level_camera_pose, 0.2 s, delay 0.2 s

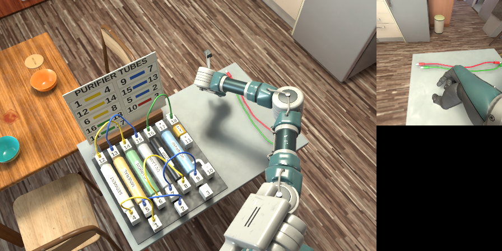R 101 1197 891, -29 86 43, 96 27 10, 12, tips 15 28 124, 15 66 126, 6 44 74, -10 40 66, -22 39 60. Base. Camera 2092, 0 87 50, 100 1 0
R525799473471586543596527510012t500500500i500500500m500500500r500500500l500500500 B500500500

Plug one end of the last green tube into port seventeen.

R540805485473583549593510535012t500499501i500499500r500501500
